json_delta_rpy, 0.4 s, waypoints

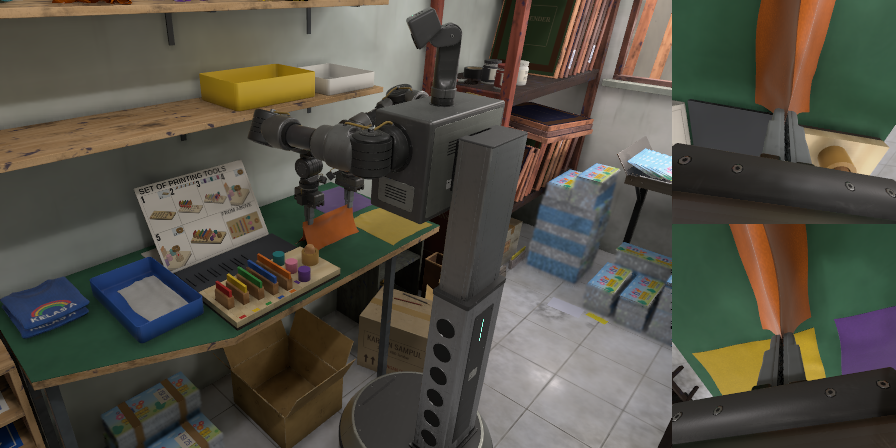R 494 -126 110, 0 0 -100, 100 -3 0, 3. L 498 74 105, 0 0 -100, -100 3 0, 3. Base. Camera -669 1124 895, 62 -63 -46, -71 -71 2

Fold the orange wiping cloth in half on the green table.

{"right": {"position": {"x": 3.2, "y": 3.0, "z": 29.1}, "rotation": {"roll": 0.0, "pitch": -0.1, "yaw": 1.3}, "grip": 0.04}, "left": {"position": {"x": -1.1, "y": 3.2, "z": 29.6}, "rotation": {"roll": 0.0, "pitch": 0.0, "yaw": 1.3}, "grip": 0.05}, "base": {"forward": -0.1, "left": 0.0, "turn_left": 0.0}}
